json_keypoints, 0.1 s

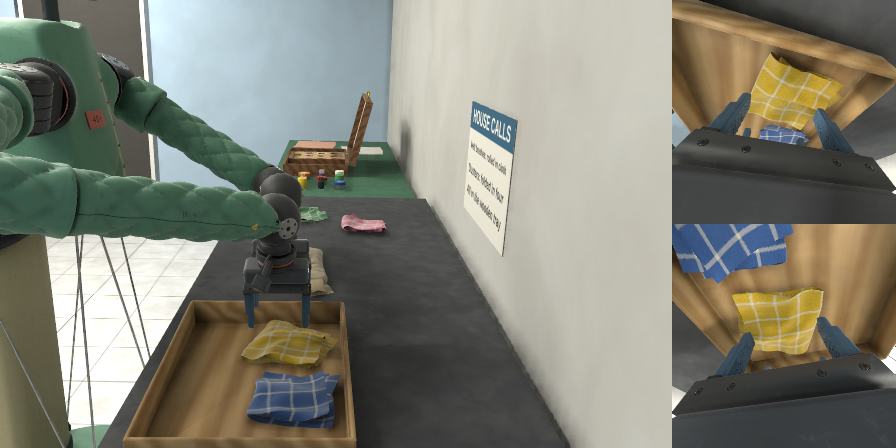R 619 -447 935, 0 19 -98, -100 -3 -1, 88. L 615 -364 936, 2 -30 -96, 100 4 0, 88. Base. Camera 720 -1458 1431, 0 96 -29, 100 0 2
{"right": {"points": [618.5, -469.6, 1053.2, 673.0, -445.8, 935.8, 564.8, -448.7, 934.9]}, "left": {"points": [613.4, -328.6, 1050.4, 669.3, -361.8, 936.0, 561.4, -366.2, 935.6]}, "base": [0.0, 0.0, 0.000]}

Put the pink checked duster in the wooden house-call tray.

{"right": {"points": [619.7, -469.2, 1064.2, 673.9, -445.2, 946.7, 565.8, -448.2, 946.0]}, "left": {"points": [614.3, -330.0, 1061.9, 669.5, -362.7, 947.0, 561.5, -367.0, 947.2]}}
